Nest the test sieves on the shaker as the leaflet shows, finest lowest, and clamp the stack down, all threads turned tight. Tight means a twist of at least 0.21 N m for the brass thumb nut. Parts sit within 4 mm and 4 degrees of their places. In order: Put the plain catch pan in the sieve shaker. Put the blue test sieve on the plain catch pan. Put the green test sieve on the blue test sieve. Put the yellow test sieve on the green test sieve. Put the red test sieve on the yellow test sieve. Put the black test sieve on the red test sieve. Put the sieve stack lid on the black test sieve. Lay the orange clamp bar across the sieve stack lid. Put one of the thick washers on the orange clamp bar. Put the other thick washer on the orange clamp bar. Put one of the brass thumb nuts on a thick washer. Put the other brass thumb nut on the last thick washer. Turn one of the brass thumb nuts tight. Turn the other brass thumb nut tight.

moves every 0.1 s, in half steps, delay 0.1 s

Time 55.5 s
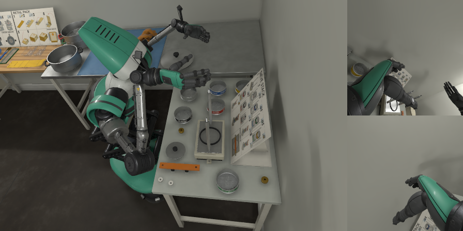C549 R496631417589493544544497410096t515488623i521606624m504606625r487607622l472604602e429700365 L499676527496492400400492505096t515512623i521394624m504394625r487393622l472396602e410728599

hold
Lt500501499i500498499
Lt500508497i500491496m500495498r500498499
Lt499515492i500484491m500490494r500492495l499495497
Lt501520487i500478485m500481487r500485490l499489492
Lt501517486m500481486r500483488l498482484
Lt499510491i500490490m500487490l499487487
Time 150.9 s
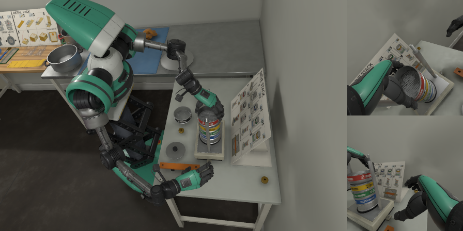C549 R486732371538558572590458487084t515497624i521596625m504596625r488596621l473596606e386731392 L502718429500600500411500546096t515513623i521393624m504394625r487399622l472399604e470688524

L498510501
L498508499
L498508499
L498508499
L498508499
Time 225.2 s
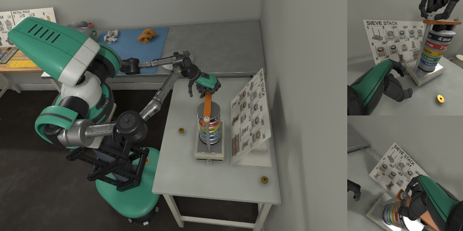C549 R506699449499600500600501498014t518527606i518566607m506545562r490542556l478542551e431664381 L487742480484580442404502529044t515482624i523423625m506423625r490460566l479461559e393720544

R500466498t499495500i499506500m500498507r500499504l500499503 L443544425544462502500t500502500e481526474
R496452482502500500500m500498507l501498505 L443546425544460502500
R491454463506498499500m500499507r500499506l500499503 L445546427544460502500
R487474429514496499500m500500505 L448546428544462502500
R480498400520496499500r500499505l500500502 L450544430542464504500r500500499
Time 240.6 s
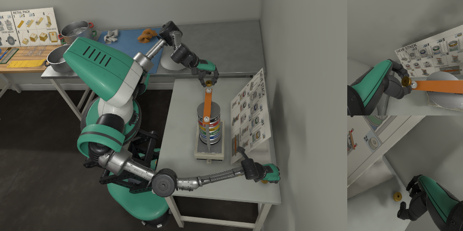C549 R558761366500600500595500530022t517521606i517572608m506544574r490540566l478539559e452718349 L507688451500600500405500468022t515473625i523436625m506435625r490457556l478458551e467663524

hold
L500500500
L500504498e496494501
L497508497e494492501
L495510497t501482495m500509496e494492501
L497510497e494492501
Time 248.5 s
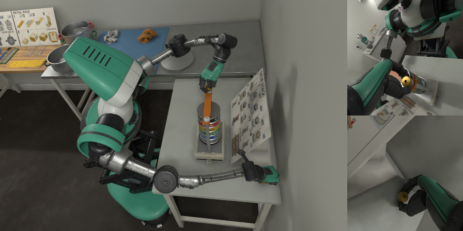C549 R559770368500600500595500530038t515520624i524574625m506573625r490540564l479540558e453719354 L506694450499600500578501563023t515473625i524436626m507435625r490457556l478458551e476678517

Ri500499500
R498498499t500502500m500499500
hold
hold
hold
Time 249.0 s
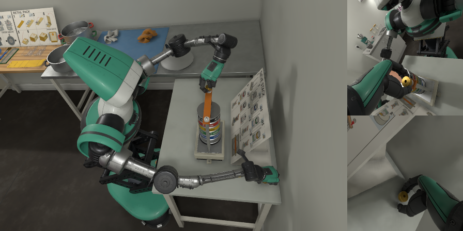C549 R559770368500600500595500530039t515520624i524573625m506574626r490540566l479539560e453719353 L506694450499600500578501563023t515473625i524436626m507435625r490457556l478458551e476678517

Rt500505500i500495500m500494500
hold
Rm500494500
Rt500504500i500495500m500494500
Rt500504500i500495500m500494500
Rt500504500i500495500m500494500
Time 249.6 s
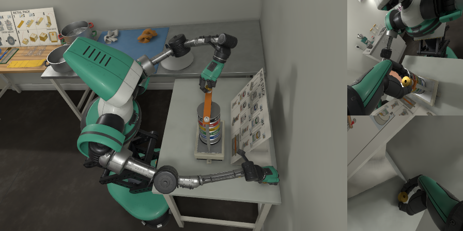C549 R559770368500600500595500530026t515525625i524567625m506566626r490540566l479539560e453719353 L506694450499600500578501563023t515473625i524436626m507435625r490457556l478458551e476678517

Rt500503499i500499500m500498499
Rt501510498i499497499m500496498r500501498l500500498 Lt500482495i499509497m499509497
Rt501517495i499494498m500493496r500500497
Rt501518495i499493497m500492496l501500497
Rt501518495i499491498m500491497r500500497
Rr500500497l501501498
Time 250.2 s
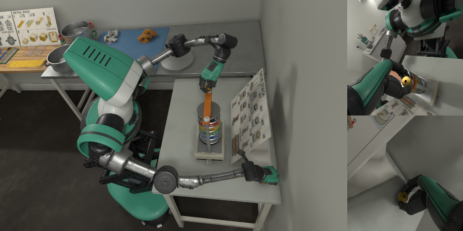C549 R559770368500600500595500530023t515527624i524566625m507564625r490540563l479539557e453719353 L506694450499600500578501562022t515473625i524436625m507435625r490457556l478458551e476678517

Rm499491497l501500498
Rr500500497l500500498
hold
R500494500r500501497l500500498
R498478500
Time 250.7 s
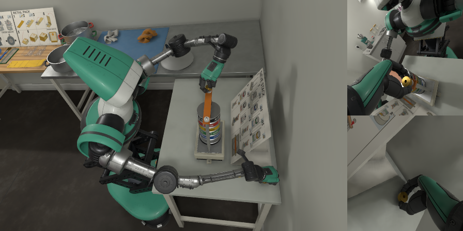C549 R559770368500600500595500530023t515527624i524565626m506564626r490540559l479540554e453719353 L506694450499600500578501562022t515473625i524436625m507435625r490457556l478458551e476678517

R494454499500498500500l500501498
R475432498500486500500
R455418500500472500500r499501499
R434412499500460500500
R425410503500452500500r500501499l500501499
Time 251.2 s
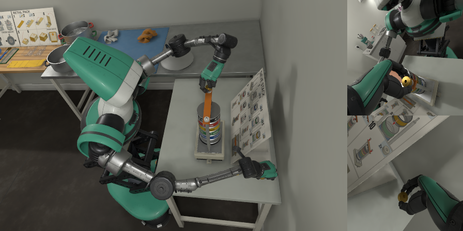C549 R552754368501600499589500545023t515527624i524565626m506564626r490541557l478541552e449719344 L506694450499600500578501562022t515473625i524436625m507435625r490457556l478458551e476678517

R420408509500446502500
R422406518500444502500e488476466
R427406532502442501500r500502499e497470480
R432408541500440502500
R434410551501440504500
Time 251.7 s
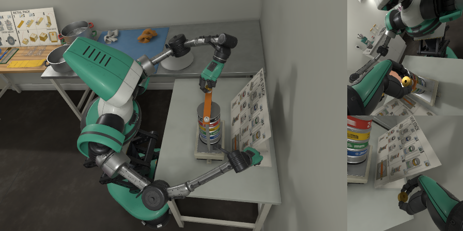C549 R533731374502600499559500581023t515527624i524565626m506564626r490543556l478542551e445714337 L506694450499600500578501562022t515473625i524436625m507435625r490457556l478458551e476678517

R438410558501440504500
R440410561500440502500
R441410563500440502500
R441412563500440502500
R441412563500438502500e528438530
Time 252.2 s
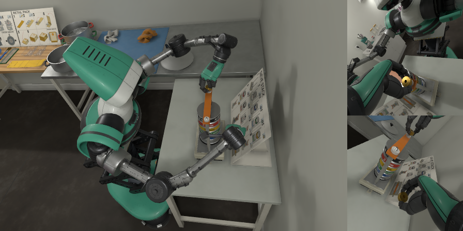C549 R519709389501600499512501599023t515527624i524565626m506564626r490543556l478542551e452705343 L506694450499600500578501562022t515473625i524436625m507435625r490457556l478458551e476678517

R441412563500438502500e522420524
R440410561500440502500e518410524
R442412561503442503500e514410532
R444418558502444501500e511414537
R453438552500452502500e507432537
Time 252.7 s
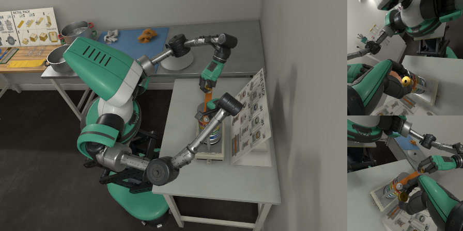C549 R505688404501600500461500592023t515527624i524565626m506564626r490543556l478542551e456684349 L506694450499600500578501562022t515473625i524436625m507435626r490457556l478458551e476678517

R461462542500462502500e503454528
R477490524500476502500e501478514
R490506509e498492499
R496512501i498490497e496496491
R498506499e496496493
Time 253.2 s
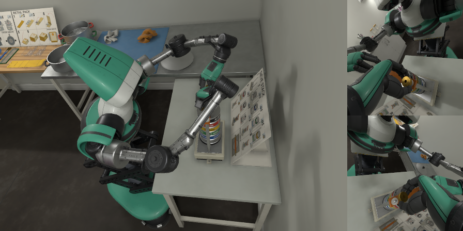C549 R499686410500600500445500583023t515527624i524565626m506564626r490543556l478542551e456678352 L506694450499600500578501562022t515473625i525436625m507435626r490457556l478458551e476678517

Re500496498
hold
hold
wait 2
R500500498
R501504496
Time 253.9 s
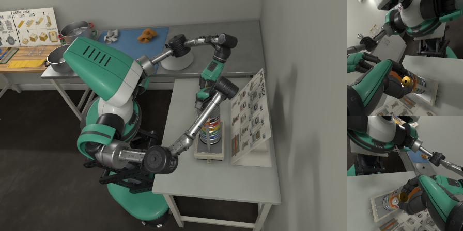C549 R499686410500600500445500584023t515527624i523565626m506564625r490543556l478542551e456678352 L506694450499600500578501562022t515473625i525436625m507435626r490457556l478458551e476678517

R503508493
R502508491
R500508492
R499510494
R499510496
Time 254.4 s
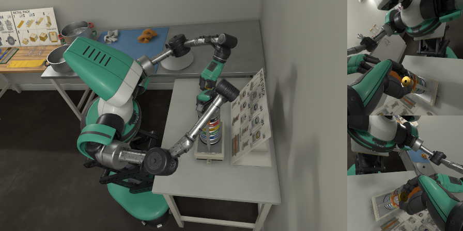C549 R500688409500600500445500584023t515527624i523565626m506564625r490543556l478542551e456679350 L506694450499600500578501562022t515473625i525436625m507435626r490457556l478458551e476678517

R500510498
R500510500
R498508500
R498506499
R498506499 Lt500482495i497510497
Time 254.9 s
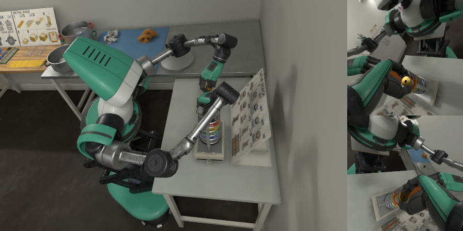C549 R500691409500600500445500584023t515527624i523565626m506564625r490543556l478542551e456681350 L506694450499600500578501562022t515473625i525436625m507435626r490457556l478458551e476678517

R500506498
R500504500
R500498498 L500498498
hold
hold
R500498500 L500498498
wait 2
R500498500500512500500
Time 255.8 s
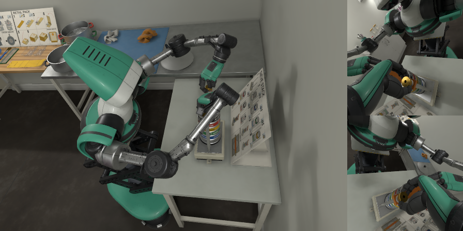C549 R500692409500600500445500584022t515527624i523565626m506564625r490543556l478542551e456681349 L506694451499600500578501562022t515473625i523436625m506435625r490457556l478458551e476678517

R500500500500528500500
R500500498500552500500m500493498
R500500498500572500500
R500500500500592500500e456502428
R500500500500606500500
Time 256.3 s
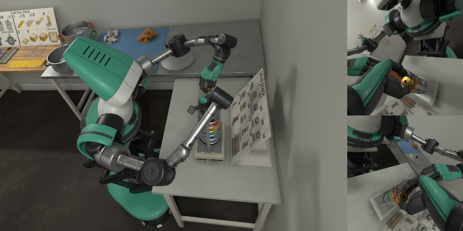C549 R500692409500600499482501598022t515527624i523565625m506564626r490543556l478542551e450683338 L506694451499600500578501562022t515473625i523436625m506435625r490457556l478458551e476678517

R500500500500612498500
R498502500500614500500e448474446
R498502500500614500500
R498502500500614500500
R500502500500616500500
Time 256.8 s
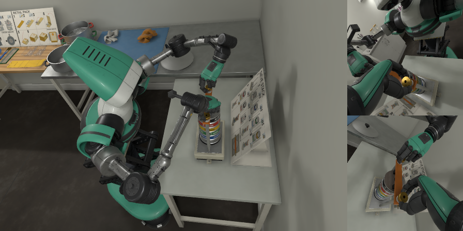C549 R500692409500600500571501571022t514527624i523564625m506563626r490543556l478542551e439676327 L506694450499600500578501562022t515473625i523436625m506435625r490457556l478458551e476678517

R500502500500616500500e502442526
R500502500500616500500
R500500500498614500500
R500500500498606500500e532448573
R500498500498592500500e523446573
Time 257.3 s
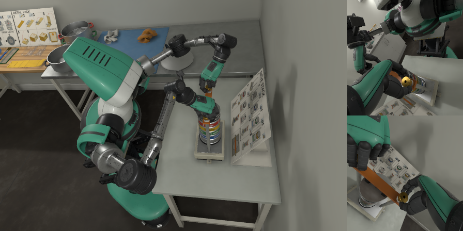C549 R500692409500600501598500480022t513527624i523564625m506564626r490543556l478542551e442663338 L506694450499600500578501562022t515473625i523436625m506435625r490457556l478458551e476678517

R500498500498558500500
R500498500499526502500 Li499509497
R500500500499506502500t505518495m500492497
hold
hold
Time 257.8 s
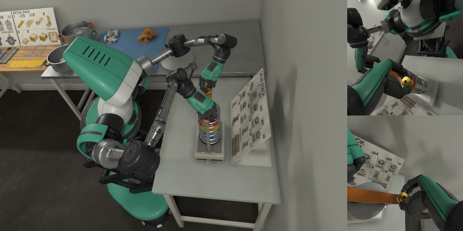C549 R500692409501600501586500448022t513527624i523564625m506564626r490543556l478542551e444658344 L506694450499600500578501562022t515473625i523436625m506435625r490457556l478458551e476678517

R500496500e497492503
Re493484506
R500494500e491482504
R500492500e491482504
Re495488505
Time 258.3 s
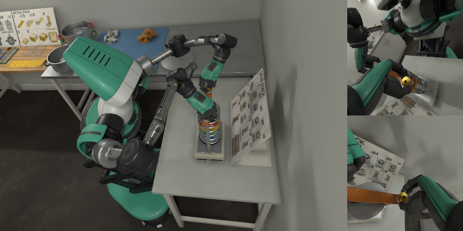C549 R500692409501600500586500448022t513527624i523564625m506564626r490543556l478542551e442655344 L506694450499600500578501562022t515473625i524436625m506435625r490457556l478458551e476678517

Rt505518495
hold
hold
R500498500
hold
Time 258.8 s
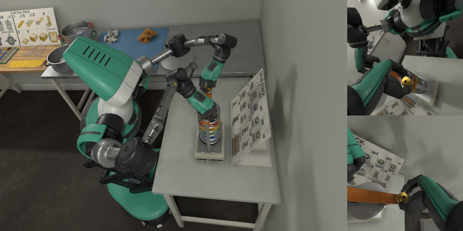C549 R500692408501600500586500448023t514526624i523564625m506563626r490543556l478542551e442655344 L506694450499600500578501562022t515473625i524436625m506435625r490457556l478458551e476678517

hold
R500498500
R500498500500490500500t503511497i499495498m500496498 L500498500500494500500t500489498i499505499m500505498
R500496502500464502500t500502500i500499500m500499500 L500498500500476500500t500498500i500501500m500501500
R500494502500434502500t500499500i500501500m500501500 L500498498500450500500t500501500i500499500m500499500
R500496502500406502500t499499500i500501500m500502500e475540436 L500500500500418500500t500501500i500498500m500499500
R499498502500388500500t500499500i500502500m500502500 L500500500500394500500t500501500i500498500m500498500e446498583
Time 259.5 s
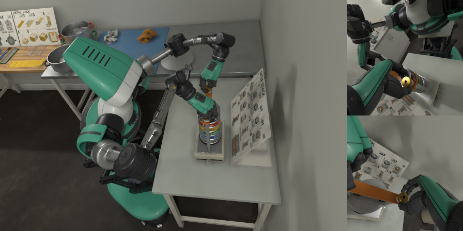C549 R500691409500600500597500477026t515524625i523566626m506565626r490543556l478542551e439660336 L506694450499600500562500579026t515476625i524435626m507434626r490457556l478458551e472679525

R498500500502382500500t500498500i500502500m500502500 L500500502500384500500t501502500i500498500m500497500
R498500499502380500500t500494500i500507500m500509500r500498502l500499502 L499498502498382500500t501506499i500493499m500493499r500501502l500501502
R500500498502380500500t500494499m500508499r500499504l501498503 L498500500498382500500i500494500m500494500r500501504l501502503
R501500498502378500500t500497500m501505500r500498507l501498505e520552499 L500500500498382500500t500503499m500496500r500503505l501502506e454484540
R502500500502378501500t500501500m501501500l500499504 L500500500500382500500t499500500r500501506l500501503
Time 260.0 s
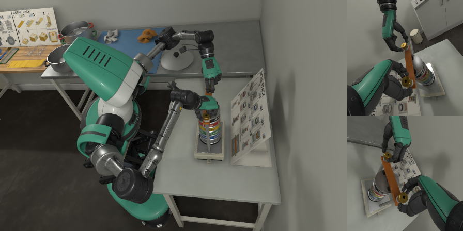C549 R500691409500600499571500571039t515519624i523573625m506573626r490542559l478540553e438674327 L506694450499600500467499594038t515481624i524428625m507427625r490459559l478460553e459677540

R500500500502378501500t500507500i500495500m501495500r500499506l500499505 L498500500500382500500t500493500i500505500m500505500r500501507l500501505
R498502500500380502500m500494499e558526562 L498502499500382500500t500494500i500506500r500500505e502458481
R500502500500382500500t500506500i500495500m500494500 L500502498500386500500t500494500i500506500m500506500
R500500502500386500500t500504500i500495500m500495500 L502500500502392500500t500495500i500504500m500505500
R499502502500414502500t500504500e542494574 L500500500502422500500t500497499m500502499
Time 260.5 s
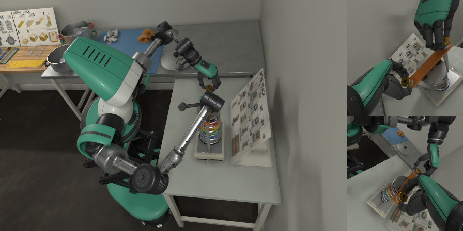C549 R500691408501600500476500597028t515525624i523568626m507568625r490541565l478539559e452680342 L506694450499600499403499524027t515475624i524433626m507432626r490460566l478461559e460667535

R498500500499478502500t501509498i500495499m500496498 L500500502502482500500t501484496i499508498m499507497r500500498l501500499
R498500499498544500500t502521493i499490497m499492496r500500497l501501498 L499500502502544500500t503474490i498513495m499512494r500500497l501500497
R496500499498590500500t503525491i499488496m499490495 L499500502502588500500e474538545
R496500499500610500500t504519494i498490497m499492497l501501497e441492415 L499498502502610500500t501475492i498512496m500512496r500500497
R496498501500618502500t505520494i498488497m500491497r500500497 L499498502500618500500r500500497l501499498
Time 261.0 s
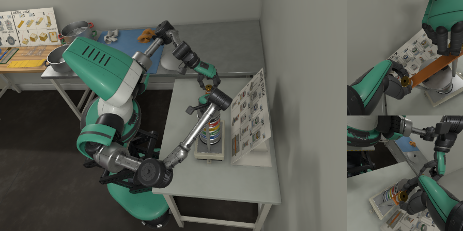C549 R500692408500600500490500599021t513529624i524566625m506564624r490541563l479540557e447680335 L506695450499600500408499539021t516472623i524436625m506435624r490460563l479461556e458671539

R496498501500618500500t505518495i498489497m500492498l500500498 L500498502500620498500t500476492l501499498
R496498501500618500500t505517495i499490497m500493498r500500497l500500498 L500498502498620499500t500480493i499510497m500510496r500500497l500499498
R496500501500620500500t504514497i499492498m500495499r500500497l500500498e460450479 L500498502498620499500t499484495i499508498m500508497l500500498e534520478
R496500501500620500500t504511497i499493498m500496499l500501498 L500498502498620500500t499488497i499506499m500506498r500499497l500500498
R497500503500620500500t504509498i499494499m500497499r499501497l500501498 L500498502500620500500t498490498i499505499m500505499l500499498
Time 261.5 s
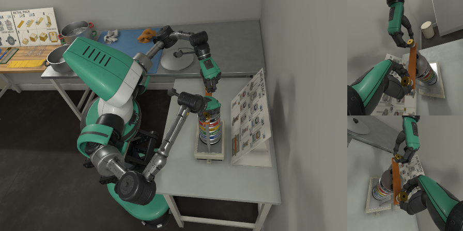C549 R500692408500600500579501561022t513528624i524566625m506564625r491541559l479540554e436670327 L506694450499600500484499599022t516472624i524436625m507434625r490460559l479460553e463678537

R497500503500620500500t504507498i499495499m500497499l500501498e508436543 L500500500498620500500t498491498i499504499m500505499r500499498e559502427
R499500502500614498500 L500500500498614500500t498493498m500504499l500499499
R499498502498600499500t505507499m500498500r500501499 L500498500498600500500t498494498i499503499r499499499l500499499
R499498502498570499500t503504499i500497499m500499499 L500500498500570500500t499496499i500502499m500502499r500499500
R499500502498518500500t500501500i500499500m500500499r500500501 L500500498500520500500t500499500i500501500m500501500r500500501l500500501
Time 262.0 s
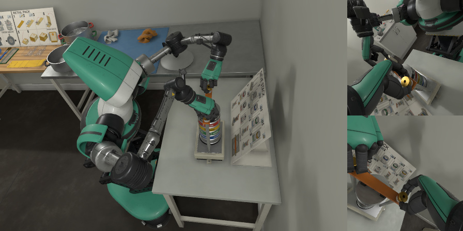C549 R500692408500600501596500473023t514527624i524566626m506564625r490542557l478541552e440658338 L506694451499600500569501572023t516474624i524436625m507434626r490459557l478458551e475678520

R500500502500466500500t499500500i500501500m500501500r500499501e489510478 L500498500500468500500t500500501i500499500m500499500r500501501l500501501e484496526
R499500502500420500500t500499500i500502500m500502500 L500498500500422500500t500501500i500498500m500498500
R499498502500394500500t500499500i500503500m500502501 L500498500500396500500t500501500i500497500m500498500
R499500502502384500500t500498500i500503500m500503500 L500500500500384500500t500502500i500498500m500498500e437498583
R500500500502382500500t500495500i500506500m500507500r500500502l500499502 L500498500498382500500t500506500i500493500m500494500r500500502l501500502
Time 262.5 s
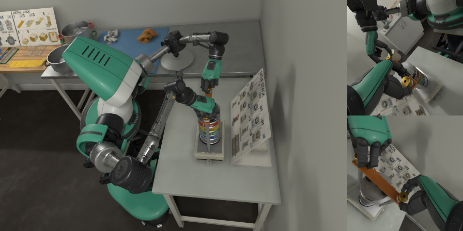C549 R500692408500600500597500523028t513525624i524569626m506568625r490541557l478541552e436667329 L506694450499600501528500596028t515476625i524433625m507432626r490459558l478459552e466678533

R500498498502382500500t501495500i500504500r500499504l500499503e509552486 L498498500498382500500i500494500m500495500r500500504l501501504
R501498498502382500500 L498498500498382500500t500503500r500501504l500501503
R502498500502382500500m500501500l501498503 L498500500500382500500r500502503
R502502501502382500500t501506500i500494499m500496500r500500505l501499505 L500500498500384500500t500492500i500505500m500506500r500500505l500501504e487466499
R502500501500382500500t501506500e558520564 L500500498500384500500r500499504
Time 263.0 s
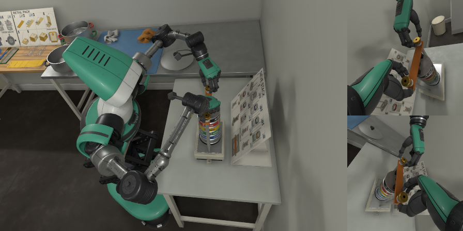C549 R500691408500600500532500595038t514520624i524573626m506574625r490540562l479539556e443678331 L506695451499600500433499574038t515480625i524427625m507427626r490461563l478460556e457673541

R500500500500384500500i500494500m500496500 L500498500500384500500i500505500m500506500
R498496500500390500500t500504500i500496500m500496500 L500496500502390500500t500498499i499501500m499502499
R498500500500420500500t500503500i500501500m500496500 L500500500502422500500t501488497i499505499m499506498r500500499l501500499
R500500500498484500500i499498500m500499500e510492518 L500500498502484500500t502477492i498510497m499511495r500500497l501500497
R500502500496546501500t501516495i499492498m500495498r500500498l500500499 L500500500502544500500t503470489i498514496m500514494
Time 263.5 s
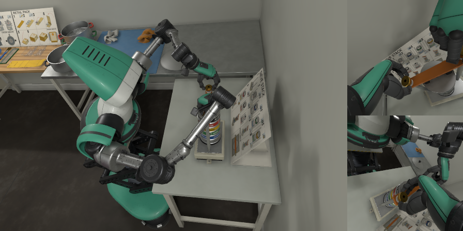C549 R500692408501600502451499587027t516526625i524568625m506567625r490540566l479539559e454680346 L506694450499600499400499500024t515473624i523434625m506433625r490460566l479461559e461664533

R498500500496590501500t502523492i498487496m500491496r500500497l500500497e454494427 L499500502502588500500t503472489i499511496r500500497l501500497
R498500500500610500500t502520494i499489497m500492497l501500497 L500498502502610500500t502472490i499512497m500514495r500500497l501499497
R498500500500616500500t503521494i498489497m500491497r500500497 L500498502500618498500t502474491i499511497m499513495r500500497e480542536
R498498500502618500500t503523493i498488497m500490497r500500497l501501498 L500498502498620499500t501476492i499510497m499512495r500500497l500500498
R498500500500618500500t504525492l500500498e447458459 L500498502498620499500t501480494i499507498m500510497r500500497l500500498
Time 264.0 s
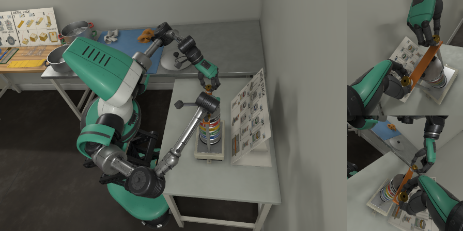C549 R500692408500600499530501595023t514527624i524565625m506566624r490540562l479539556e441677329 L506694450499600500431499572021t516471624i524435625m506434625r490460561l480460554e457674541

R498500500500618500500t504525491r500500497l500500498 L502498500500620500500t500485495i499506498m500508497l500500498
R498500500500618500500t504522493i498489497m499491497l500500498 L500498500500620500500t500487497i499504499m500506498r500499498l500499498
R500500500500618500500t504520494i499490497m499492497r500501497l500501498 L500500500498620500500t499489497i499503499m500505498e556508442
R500500500500618500500t504517495i499491497m500493497l500501498 L500500500498620500500m500506498r499499498l500499499
R500500500498614500500t504516496i499492498m500494498e519434561 L500500498498614500500i499504499r499499499l500499499
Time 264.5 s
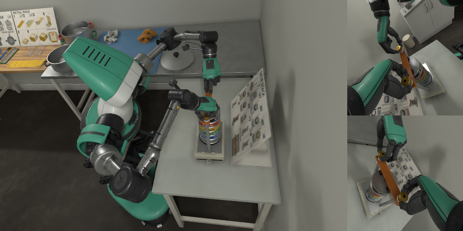C549 R500692408500600501597500525023t514528624i524565625m506566625r490540558l479540553e436663330 L506694451499600500525500597023t516472624i523434625m506433625r491459558l479460552e468678530

R500500500498600500500t504515496i498493498m500495498r500501499l500501499 L498500499500600500500t499487496i499506498m500508497
R500498500498576500500t504514496l500501499 L498500499500578500500t500484495m500508497r500498499l500499500e534492436
R500498500498542500500r499501499 L498498499500544500500t500483495i499506498m500509497
Rt504515496r499501499l500501499 L498498499t501480494i499507499m500509497
Rt504517495i499492498m500494498 Lt500479493i499508498m499510496
